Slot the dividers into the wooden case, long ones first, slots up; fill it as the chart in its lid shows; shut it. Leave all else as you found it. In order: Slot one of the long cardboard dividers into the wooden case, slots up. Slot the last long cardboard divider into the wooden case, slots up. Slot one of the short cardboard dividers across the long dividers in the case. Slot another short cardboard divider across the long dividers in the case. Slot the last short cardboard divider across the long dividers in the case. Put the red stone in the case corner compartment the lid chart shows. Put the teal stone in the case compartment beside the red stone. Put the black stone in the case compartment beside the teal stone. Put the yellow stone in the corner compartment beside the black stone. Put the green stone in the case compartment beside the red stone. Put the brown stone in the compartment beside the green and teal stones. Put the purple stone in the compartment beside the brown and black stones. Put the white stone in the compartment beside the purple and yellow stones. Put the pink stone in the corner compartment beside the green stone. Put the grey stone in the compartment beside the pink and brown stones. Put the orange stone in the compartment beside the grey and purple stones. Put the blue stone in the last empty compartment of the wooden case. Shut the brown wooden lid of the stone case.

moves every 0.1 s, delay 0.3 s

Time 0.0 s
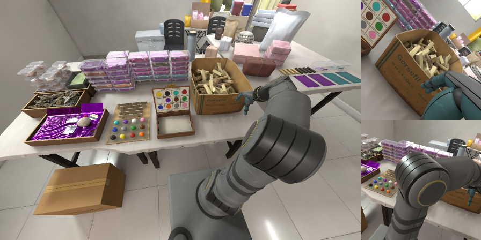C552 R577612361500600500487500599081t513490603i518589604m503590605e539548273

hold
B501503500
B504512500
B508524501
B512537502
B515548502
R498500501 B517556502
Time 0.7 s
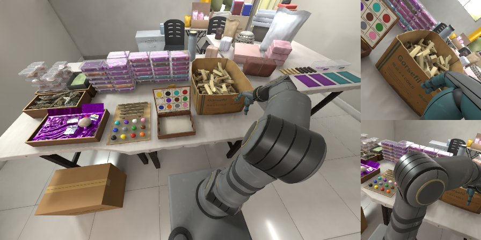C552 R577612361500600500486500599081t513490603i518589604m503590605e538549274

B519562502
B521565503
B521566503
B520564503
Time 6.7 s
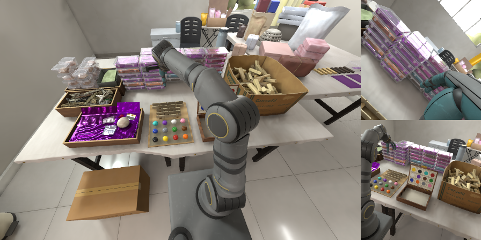C551 R478588394499599512491488599081t513490603i520589604m506590605e526550296

R500529500e500530500
R500529500e500530500
R501530501e500530500
R501529501e500530500
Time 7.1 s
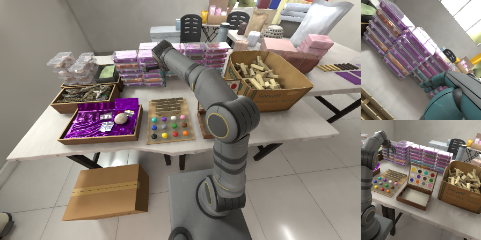C552 R479591389499599512489488599081t513490603i520589604m506590605e529553293

R501529501e500530500
R501528500e500530500
R501526500e500530500
R501521500e500528501
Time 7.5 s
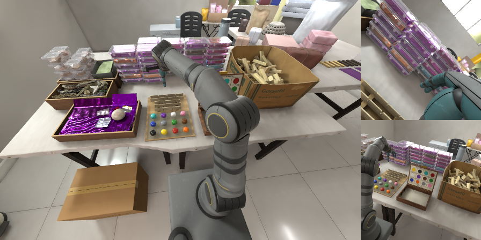C551 R480591385499599512491488599081t513490603i520589604m506590605e528553288

Re500519501
hold
hold
R500501500
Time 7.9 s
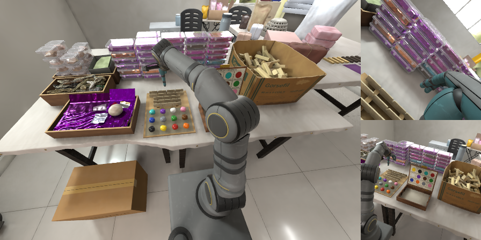C551 R480585390499599512490488599081t513490603i520589604m506590605e528549293

hold
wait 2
R500506506t500503501i500494501m500496500
R500512513t500509501i500488501m500491500
R498525526t500511501i500486501m500488500
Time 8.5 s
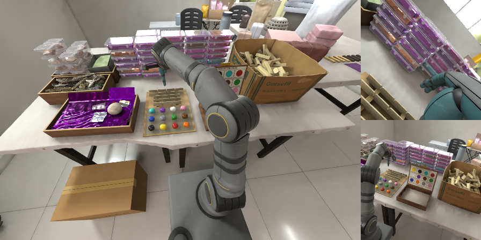C552 R482588387499599512491488599081t513490603i520589604m506590605e530553290

R497535537t500512500i500489500m500488500
R496544547t500511500i500489500m500488500
R495549550t500511500i500489500m500488500
R495551548t500512500i500489500m500488500
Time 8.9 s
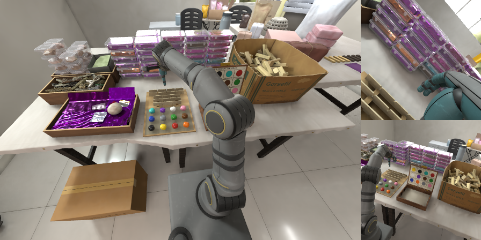C552 R481592391499599512491488599065t513499605i520576606m505579605e529554293

R496551542t500511500i500488500m500488500
R497545530t500510500i500488500m500488500
R499535518t500510500i500494500m500489500
R500522508t500510500i500495500m500494500
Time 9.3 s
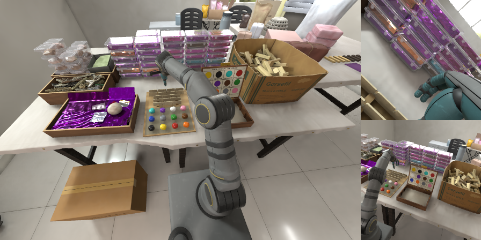C552 R480607406499599511491488599038t513513605i520562606m505564605e526563306

Rt500505500m500496500
Rm500499500
Rt500505498i500496498m500496498
Rt500502500i500500499m500500499
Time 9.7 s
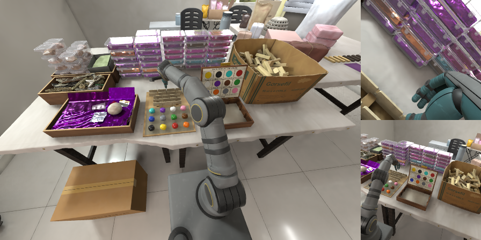C552 R479617412499599512491488599016t513524605i520553606m505553606e523570312

Ri500501500
Rm500501501
hold
hold
R501499500
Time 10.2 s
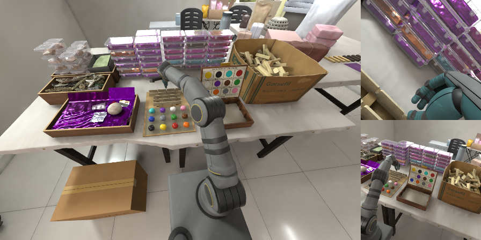C552 R479618412499599512491488599010t513528604i520550605m505551604e523571312

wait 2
R501506500
R501513500
R501519500
R501520500500500501500t500504500i500497500m500497500
R501516500t500506500i500495500m500495500
R501510500t500506500i500495500m500495500
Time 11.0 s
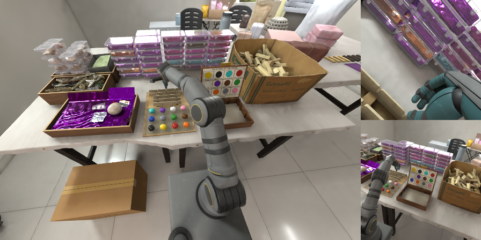C552 R479619412499599512491488599012t513527605i520552605m505551605e523571312

Rt500506500i500494500m500495500
Rt500505500i500494500m500495500
Rt501508497i499496498m500496498
Rt503524487i497490494m499490493
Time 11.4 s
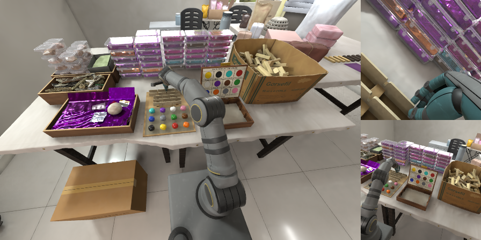C552 R479625412498599512491488599003t513532605i520548606m506547605e523571313

Rt506537476i496484490m498483488
Rt506539473i496481490m497482488
R501497500t506537475i496481490m497481488
R501490500
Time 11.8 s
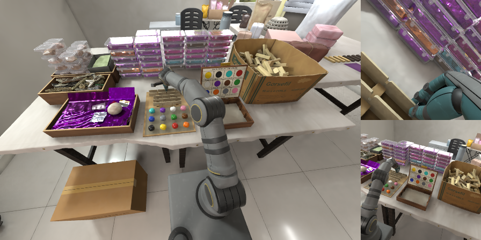C552 R479625412498599512491488599000t513534605i520545605m506545605e523571313

R501480499
R502465495
R504454487
R508458468
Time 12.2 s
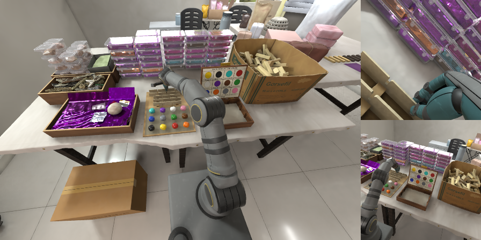C552 R479625412498599512491488599000t513536604i519545605m506545605e523571313

R512470448
R516485432499500499500
R520494425
R527499424
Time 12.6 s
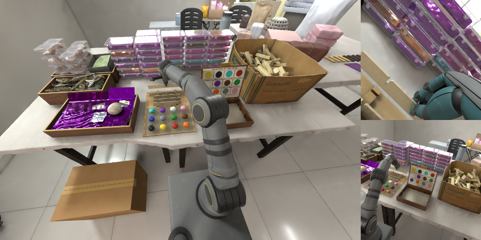C552 R480615410498599512491488599000t513536604i520545605m506545605e525567309

R535500428
R547501437499500500500
R558500449
R569500465
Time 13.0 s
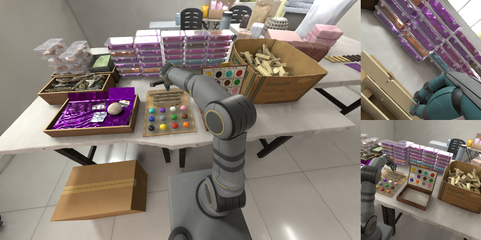C552 R484609391499599512490488599000t513536604i520545605m506545605e530553289

R575499479
R579499491499500500500
R580499498
R581499501
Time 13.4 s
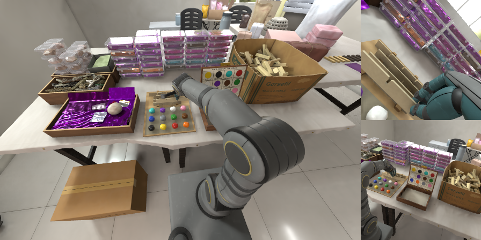C552 R501609370499599512490488599000t513536604i520545605m506545605e534547268

R581499502
R582498503
R581498503
R576501503
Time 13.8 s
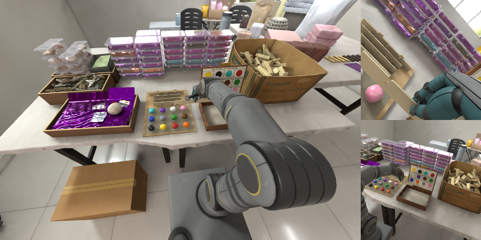C552 R525609368498599511490488599000t513536604i520545605m506545605e537547261

R567505502
R549512501
R531517499
R515515499
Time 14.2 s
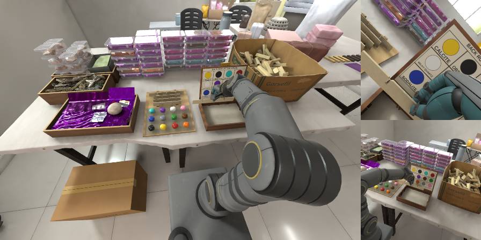C552 R549608369498599511490489599000t513536604i520545605m506545605e540547263

hold
R502504500
hold
hold
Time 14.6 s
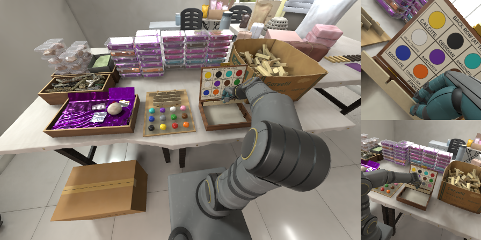C551 R559608372498599511489489599000t513536604i520545605m506545605e539543271

hold
R500500501
hold
R501502499502499499500
R501504496504499499500
R501508496505500499500
R500510497503500499500
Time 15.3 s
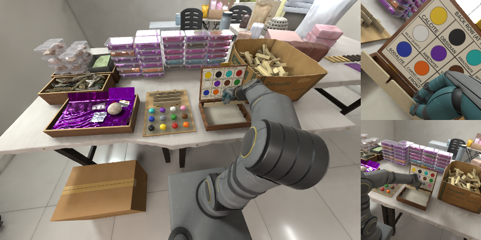C551 R560610372499599511489489599000t513536604i520545605m506545605e539543271

hold
R499506500
R499504500500500502500
R500504500500500503500
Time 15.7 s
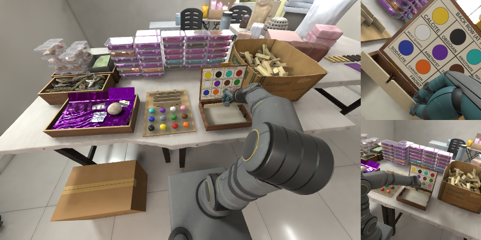C551 R561611371500599515489485598000t513536604i520545605m506545605e539543270

R501503500
R501502501
R501501501
hold
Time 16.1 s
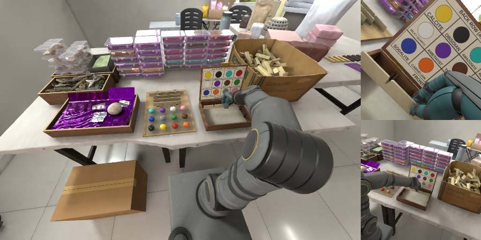C551 R560613370499599516489484598000t513536604i520545605m506545605e539543270

hold
hold
R500500501499500500500
R500501501499501500500
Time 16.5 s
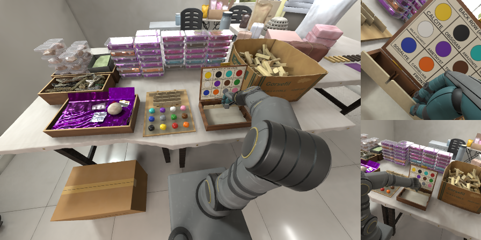C551 R561614371497599516489484598000t513536604i520545605m506545605e539543271

R500505501
R500508501
hold
hold
Rt505536476m498481487
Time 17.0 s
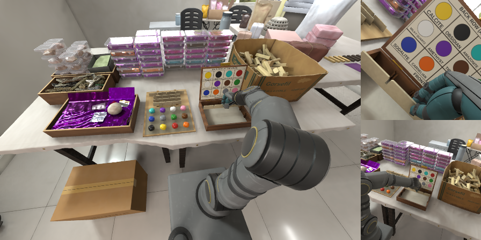C551 R561614371498599515490485598000t513536604i520545605m506545605e539543271

hold
R501501501
hold
hold
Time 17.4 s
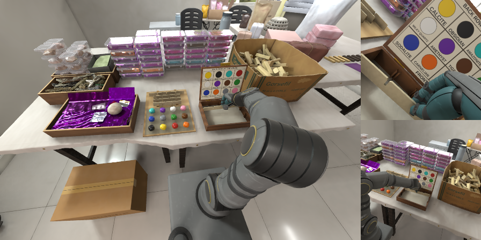C552 R563620368498599515490485598000t513536604i520545605m506545605e541547269

R501500500
R501498500
R501495500
hold
